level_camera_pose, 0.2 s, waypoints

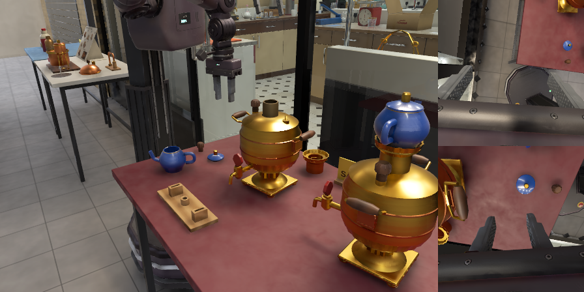R 5 307 1093, 1 100 0, -75 1 67, 44. L 199 77 1486, 14 90 -41, -82 -13 -56, 110. Base. Camera 540, -2 40 92, 100 4 0
R501577523501600500425501567044 L550519621514590459418487444110 B500500500

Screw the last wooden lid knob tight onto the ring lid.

R489594538501600500420500560044 L550519622514590459418488444110
